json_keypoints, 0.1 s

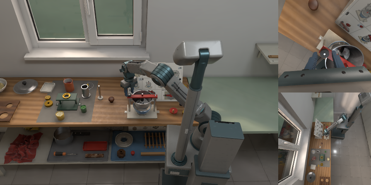R 382 487 193, 0 0 -100, 73 -68 0, 42. Base. Camera -811 312 1272, 74 7 -67, 10 -99 1
{"arm": {"points": [382.2, 487.3, 312.9, 359.3, 508.3, 192.9, 404.7, 465.7, 192.9]}, "base": [0.0, 0.0, 0.000]}

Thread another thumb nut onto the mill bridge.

{"arm": {"points": [393.0, 468.5, 331.7, 368.3, 487.4, 211.7, 417.3, 448.9, 211.7]}}
